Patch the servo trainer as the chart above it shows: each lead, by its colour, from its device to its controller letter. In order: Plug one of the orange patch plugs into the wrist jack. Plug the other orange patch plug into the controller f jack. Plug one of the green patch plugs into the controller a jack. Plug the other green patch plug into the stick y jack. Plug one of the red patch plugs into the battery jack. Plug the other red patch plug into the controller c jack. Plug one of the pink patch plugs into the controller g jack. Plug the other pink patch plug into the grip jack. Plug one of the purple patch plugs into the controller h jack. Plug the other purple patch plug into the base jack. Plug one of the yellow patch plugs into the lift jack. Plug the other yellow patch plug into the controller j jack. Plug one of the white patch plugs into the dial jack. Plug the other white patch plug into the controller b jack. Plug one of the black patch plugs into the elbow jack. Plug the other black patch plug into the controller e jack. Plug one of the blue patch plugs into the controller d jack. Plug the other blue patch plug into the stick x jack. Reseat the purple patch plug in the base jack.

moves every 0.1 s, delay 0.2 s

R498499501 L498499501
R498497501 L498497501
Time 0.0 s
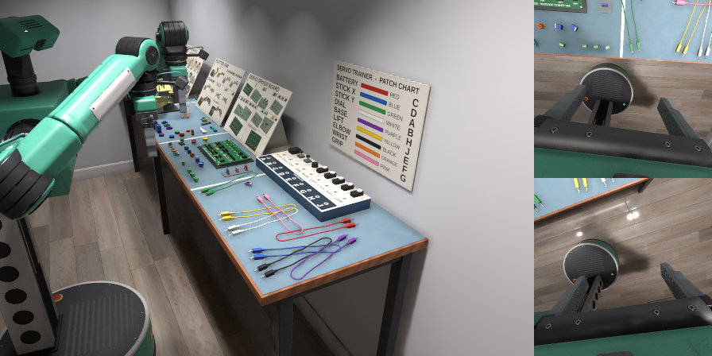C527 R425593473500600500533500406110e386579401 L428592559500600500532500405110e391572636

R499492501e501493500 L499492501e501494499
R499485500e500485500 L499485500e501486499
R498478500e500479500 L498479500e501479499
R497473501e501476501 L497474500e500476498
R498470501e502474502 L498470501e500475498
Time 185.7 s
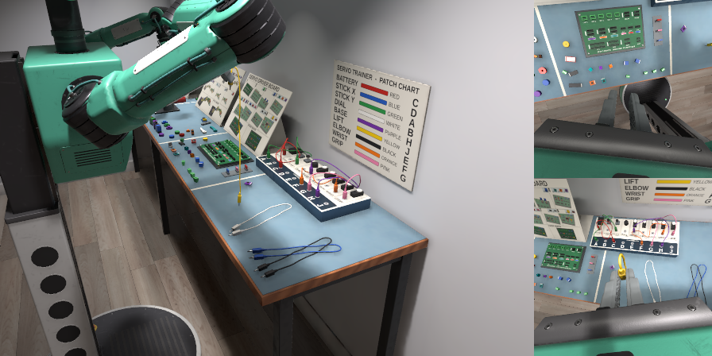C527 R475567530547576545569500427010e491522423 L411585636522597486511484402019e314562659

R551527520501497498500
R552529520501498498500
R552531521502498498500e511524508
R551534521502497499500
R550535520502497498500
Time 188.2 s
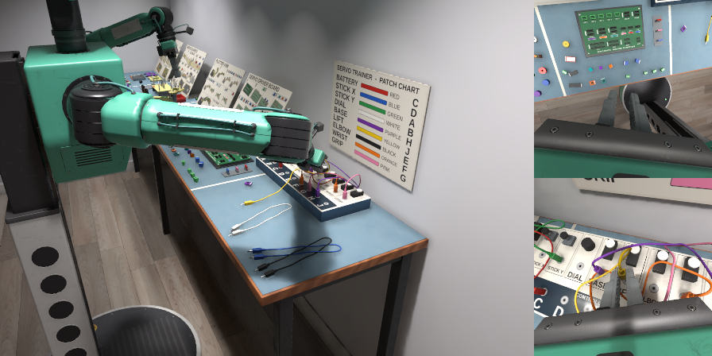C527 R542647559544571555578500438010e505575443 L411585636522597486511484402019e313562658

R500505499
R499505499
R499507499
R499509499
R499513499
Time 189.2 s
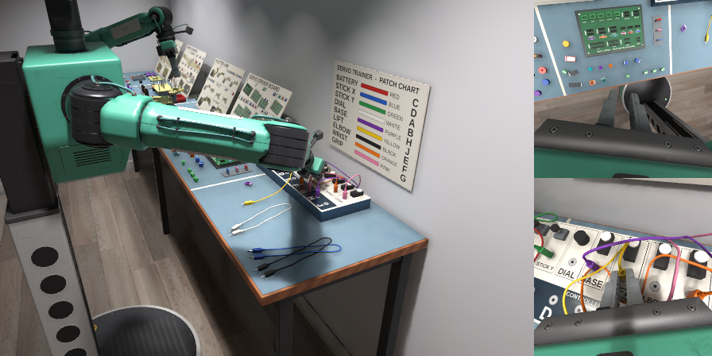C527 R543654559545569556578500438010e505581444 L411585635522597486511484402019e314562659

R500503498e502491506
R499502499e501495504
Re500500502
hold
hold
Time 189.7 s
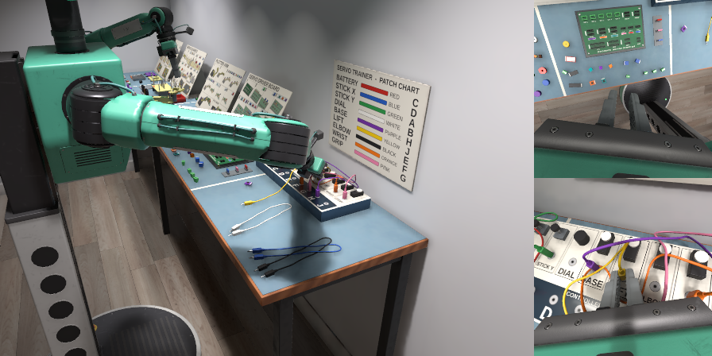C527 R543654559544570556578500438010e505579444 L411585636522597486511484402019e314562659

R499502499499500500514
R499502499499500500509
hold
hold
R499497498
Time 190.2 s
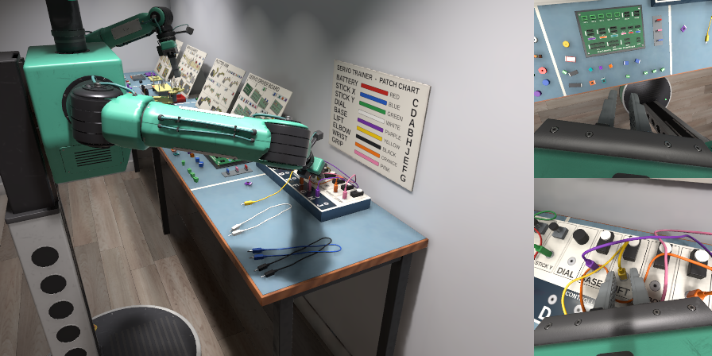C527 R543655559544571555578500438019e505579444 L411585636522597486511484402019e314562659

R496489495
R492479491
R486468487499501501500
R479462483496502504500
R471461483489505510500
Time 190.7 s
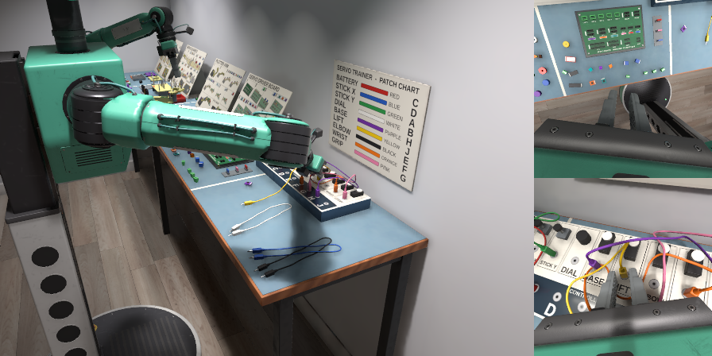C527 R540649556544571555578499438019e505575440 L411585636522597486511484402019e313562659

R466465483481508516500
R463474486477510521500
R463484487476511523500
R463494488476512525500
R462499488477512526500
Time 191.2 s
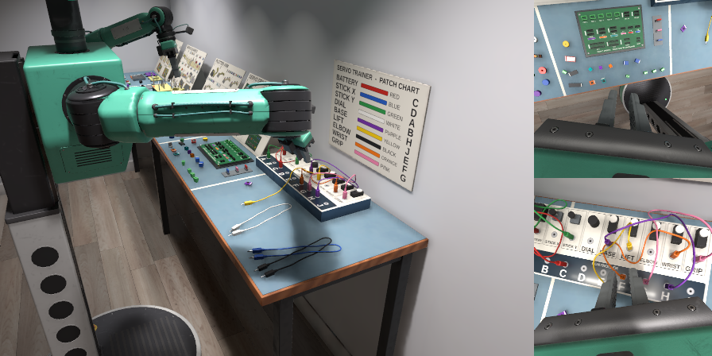C527 R524633549529591529570500429019e505556446 L411585636522597486511484402019e313562659

R462505488479511527500e500502533
R463510487480511528500
R465516488481512529500
R467520489482512529500
R469525489484511529500
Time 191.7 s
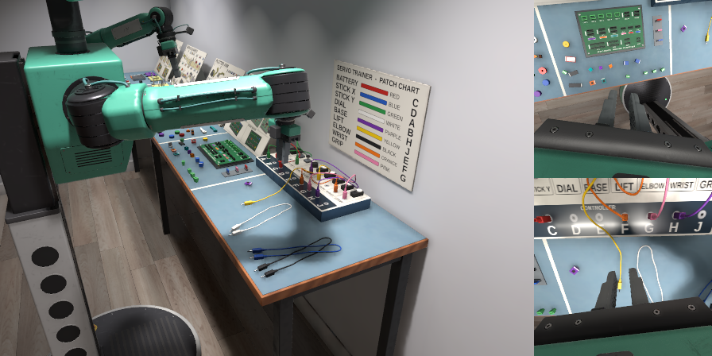C527 R506634543485598490554500416019e506559460 L411585636522597486511484402019e314563659

R471527489486510528500
R474532489489509524500
R478534490492507518500e496535511
R484531493496504510500
R491523496
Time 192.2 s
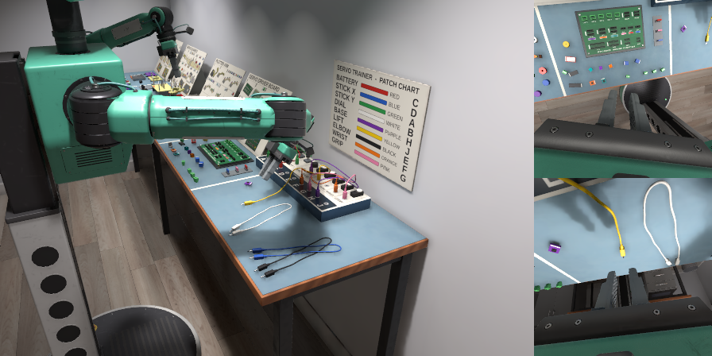C527 R491649538439575475538500407019e505578467 L411585636522597486511484402019e314563659

R496512497
R498504498500500500500
hold
R500499499
hold
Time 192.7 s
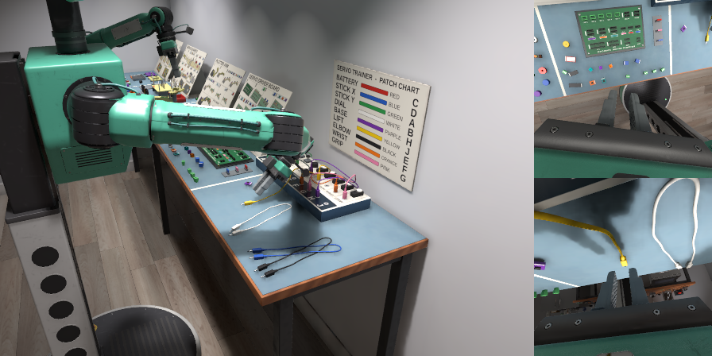C527 R488657537434571475536500407019e504582468 L411585636522597486511484402019e314563659

hold
R492507494
R484515491500499500500
R484520490
R489519493
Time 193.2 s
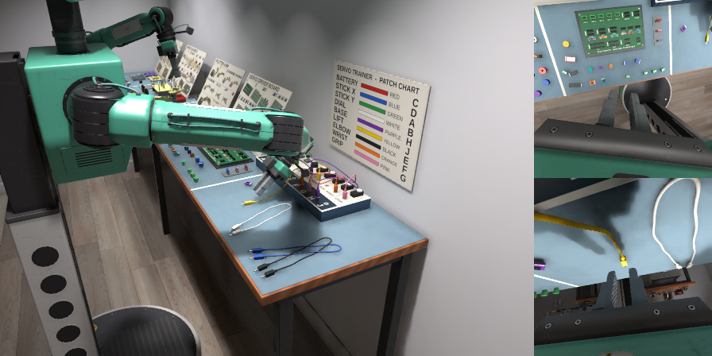C527 R486659536434571475536500407019e504584467 L411585636522597486511484402019e314563659

R494512496
R497504498500500500481
hold
hold
hold
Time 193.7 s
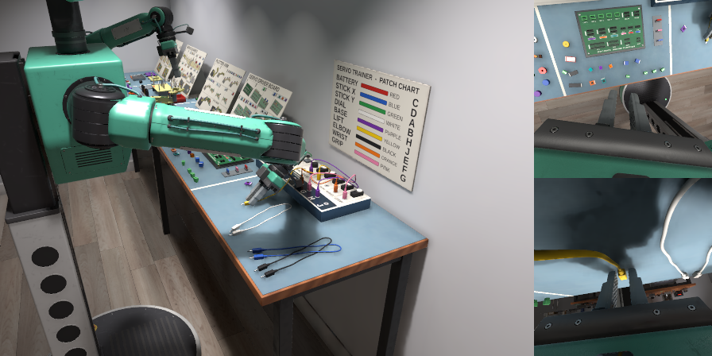C527 R482665534434571474536500407010e503587466 L411585636522597486511484402019e314563659

R499499498
R501490498
R504478497501500499500
R513466496502500496500e505474492
R521460493504499492500e506466486
R530459490507499483500e506461476
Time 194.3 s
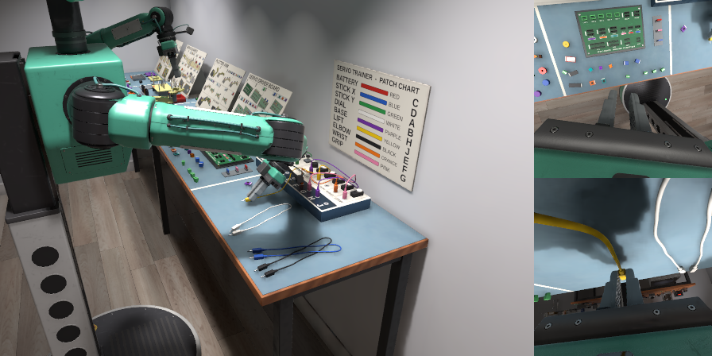C527 R484658533436572475536500407010e505581464 L411585636522597486511484402019e314563659

R535462488511498474500e504457466 Le502498501
R537466488513498469500
R536471488514498468500
R535478488514498468500
R538479488514498468500
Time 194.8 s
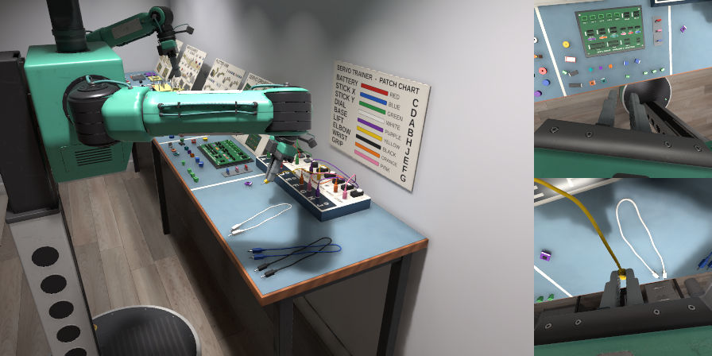C527 R502640528475596489539500408010e506560446 L411585636522597486511484402019e313562658

R539482487514498468500
R539484487515498468500
R540487487515497468500
R542492487515497469500e490504465
R546502487515498470500
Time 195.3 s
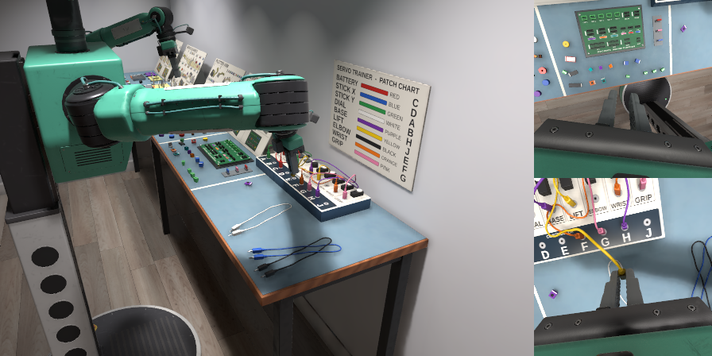C527 R522631522532594515543500410010e501553426 L411585636522597486511484402019e313562659

R548513488513498473500
R538527491509499482500
R524536494504499491500
R511534497501500497500
R504526499
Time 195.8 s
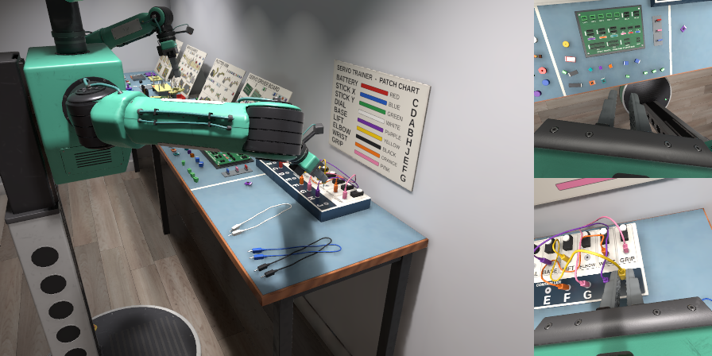C527 R542640517563571532545500411010e499564416 L411585635522597486511484402019e314563659

R500514500
hold
hold
hold
R499503498
R499506498
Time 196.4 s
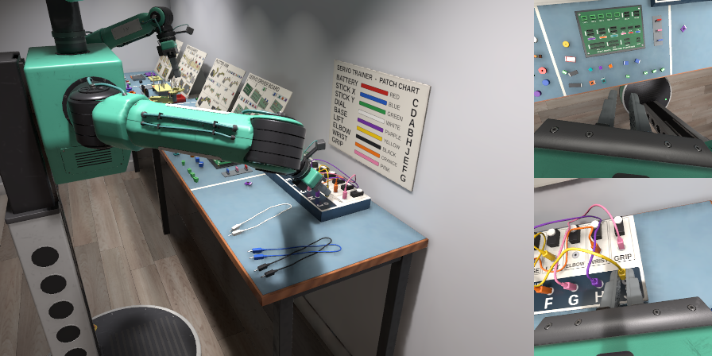C527 R543647517563571531545500411010e499569417 L411585636522597486511484402019e314563659

R499507498
R499505499e501501502
R499505499e501502503
R499507499e501504503
R499510499e501506503
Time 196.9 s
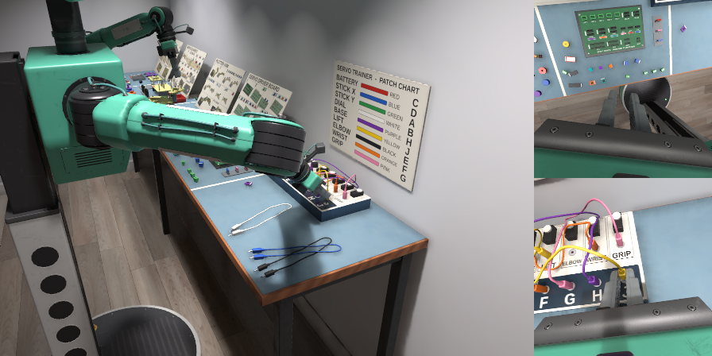C527 R543650517563571531545500411010e500570418 L411585636522597486511484402019e314562659

R499513498e501507504
R499514498e501507504
R499516499500500501500e501508504
R499513498e501505503
Re502501505
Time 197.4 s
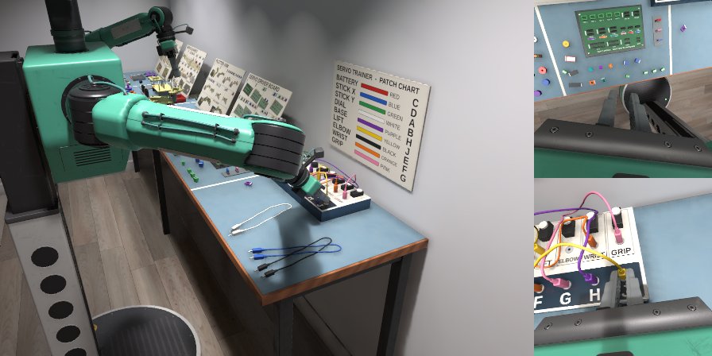C527 R543653517565569532545499411010e500573419 L411585636522597486511484402019e314562659

R499508498
R499503498
R499502498
hold
hold
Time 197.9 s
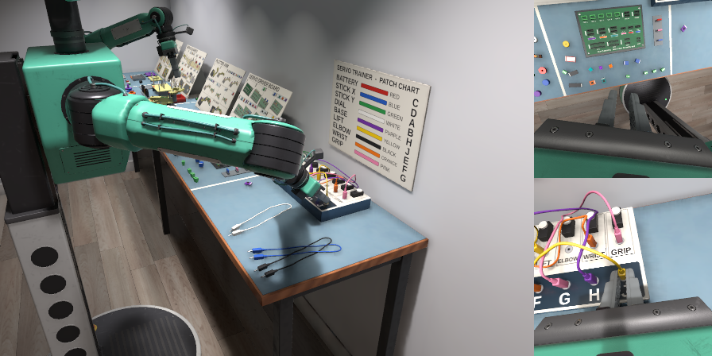C527 R543654517564570532545500411010e500572419 L411585636522597486511484402019e314563659

hold
R499502499500500501514
R499502498500500501509
hold
R500498499
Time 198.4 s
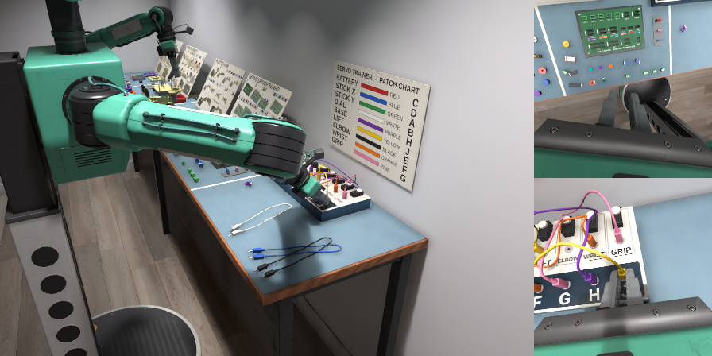C527 R543654517564570532545500411024e500572419 L411585636522597486511484402019e314563659

R498496499
R494489497
R489480495
R481470492499500502500
R473463491497499504500
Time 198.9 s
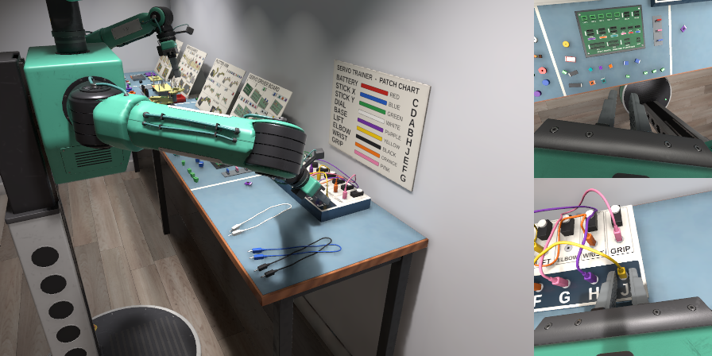C527 R542652516563570532545500411019e499570417 L411585636522597486511484402019e314563659

R464461490493496512500
R458465490488493521500
R456474491484492526500
R456484493482491528500
R457493494480490529500
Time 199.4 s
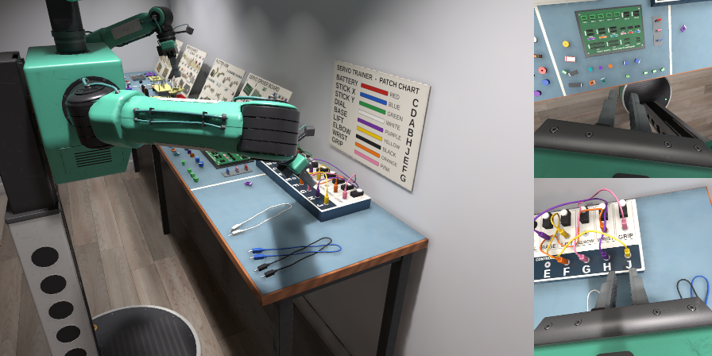C527 R525634512545585526551500414019e496554412 L411585635522597486511484402019e314563659

R457498494480490529500
R456504494479490528500
R457509494477490527500e514499544
R458515494476490526500e515507552
R460520494476491525500e514515553
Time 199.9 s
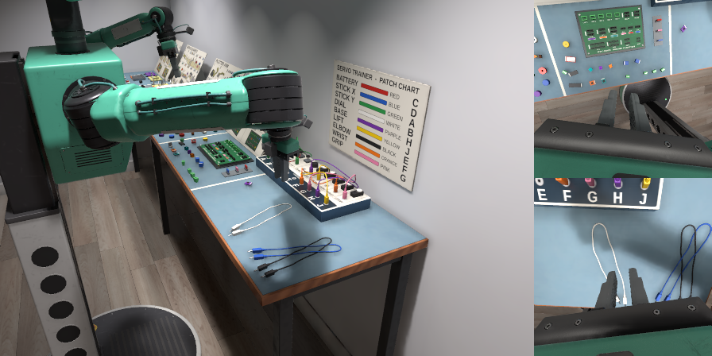C527 R503633509496600496565500424019e501548426 L411585636522597486511484402019e314562659

R461526493475491523500e512524555
R464529492476491521500e508527556
R469534491480493517500
R475535491486495511500
R483530492493497506500
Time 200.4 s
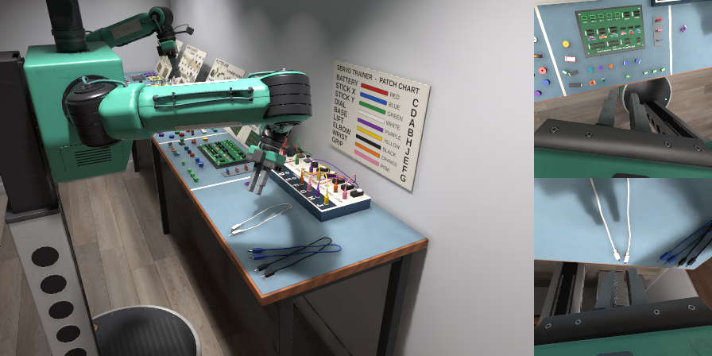C527 R483645506461579453577500436019e506560453 L411585636522597486511484402019e314563659

R490523493
R496512496500500500500
R498504498500500500500
R500500500
hold
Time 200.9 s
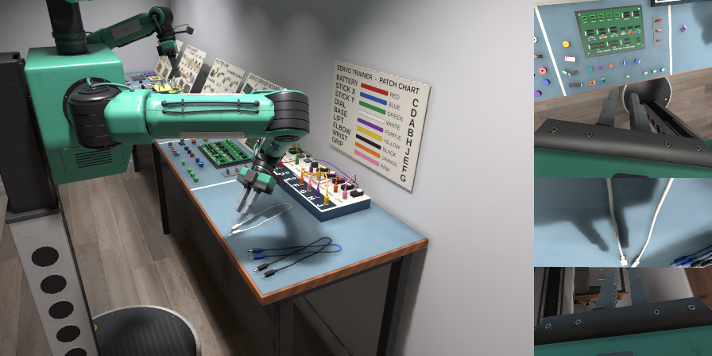C527 R477657504457571444579500439019e506568457 L411585636522597486511484402019e314563659

R500500498
R497503493
R494508489
R492513487
R492516487
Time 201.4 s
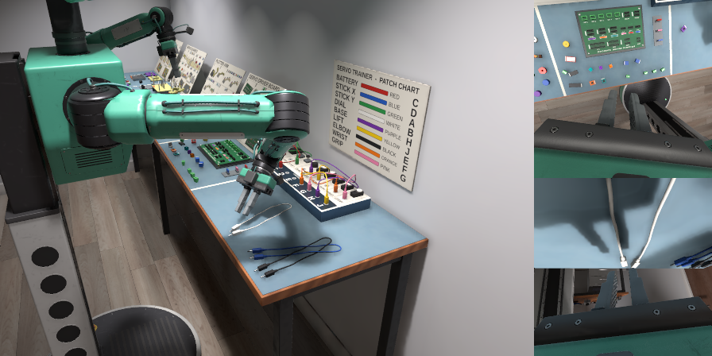C527 R477658503457571444579500439019e506569456 L411585636522597486511484402019e314563659

R494515489
R496512493
R498506497
R499502499500500500481
R500500499
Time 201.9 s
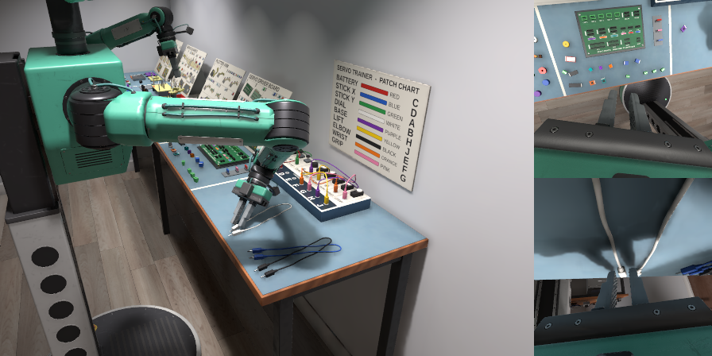C527 R474665498457571444579500439019e506573454 L411585636522597486511484402019e314563659

hold
hold
R500498499
R501489501
R504478505
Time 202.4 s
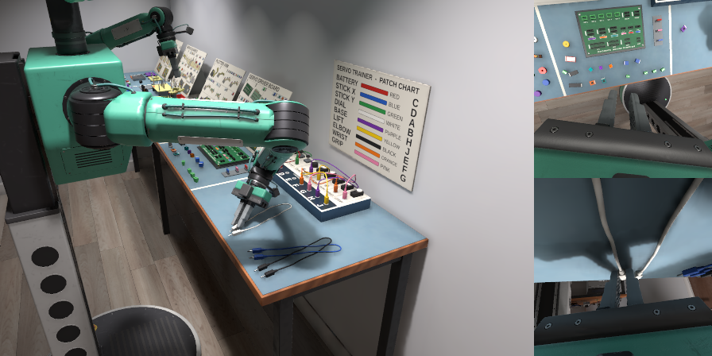C527 R474665498457570444579500439010e506573454 L411585636522597486511484402019e314563659

R510469514502501498500e501480504
R516463523504502497500e500476506
R523461535510503492500e499471505
R529462543516506487500
R532465547521508482500
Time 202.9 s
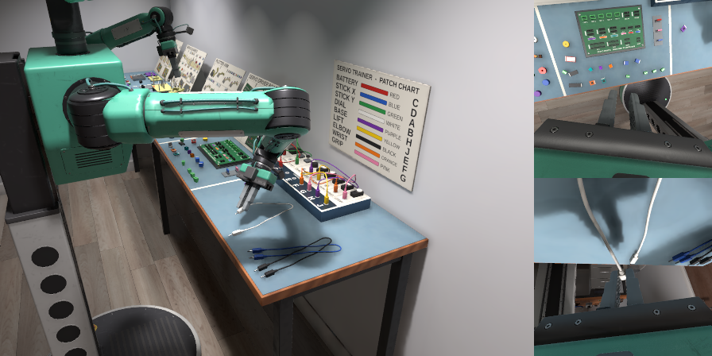C527 R480650508460577450578500437010e506562455 L411585636522597486511484402019e314563659

R532469547524509479500
R532474547525509477500e497476493
R532477548524510475500
R533480549523510474500
R533483549523509474500
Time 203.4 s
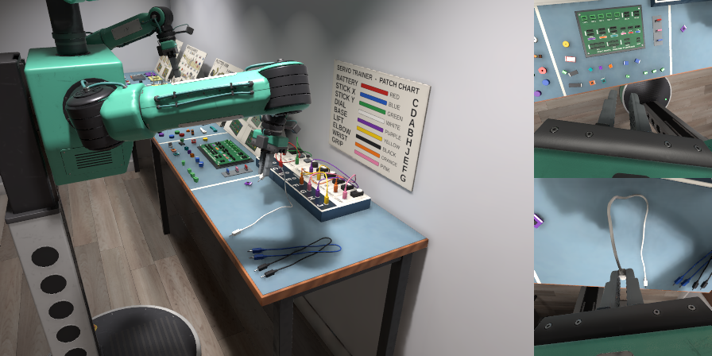C527 R497635533489599490567499426010e505549452 L411585636522597486511484402019e314563659

R533485550522509473500
R533489550521509472500
R535493552519509471500
R535499553518509472500e497507543
R534510553515507476500e497519548
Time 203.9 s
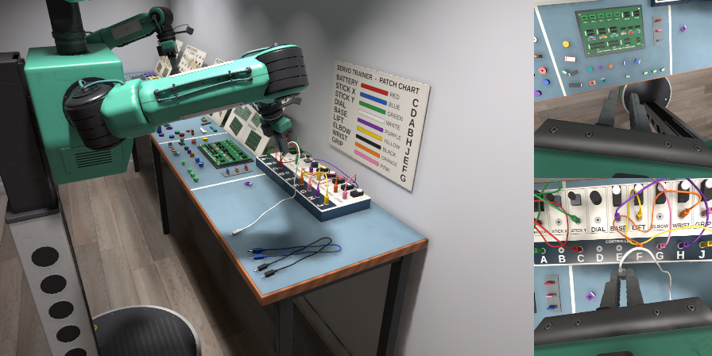C527 R516628559538590523553499415010e503545461 L411585636522597486511484402019e314563659

R533522548511505482500e496529549
R525533534507503489500e497536538
R515540519503501494500
R507536507
R502526501
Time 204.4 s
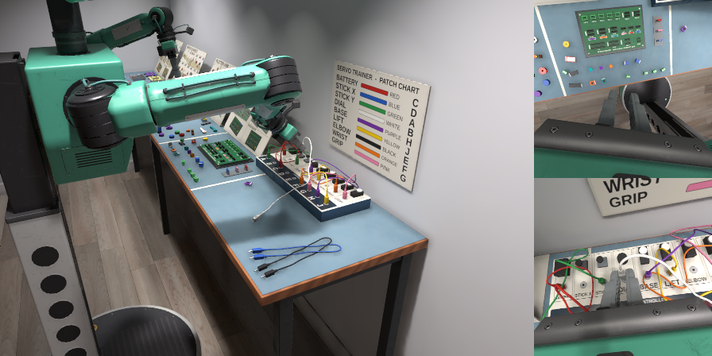C527 R531640580563571531545500411010e502557481 L411585636522597486511484402019e314563659

R499515498
hold
hold
hold
R500503499
